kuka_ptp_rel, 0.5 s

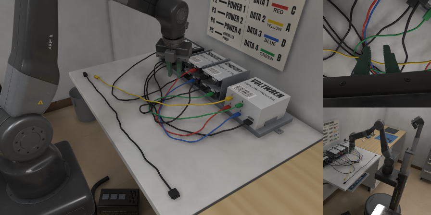R joints -17 31 85 4 54 -23, 567 100 133, 14 10 -99, 61 -79 1, 22. Torso joints 490. Base. Camera 114 -567 575, 41 69 -59, 86 -51 1

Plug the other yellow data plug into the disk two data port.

PTP_REL {A1 -13.07, A2 -1.79, A3 4.10, A4 1.49, A5 -2.26, A6 -6.08}
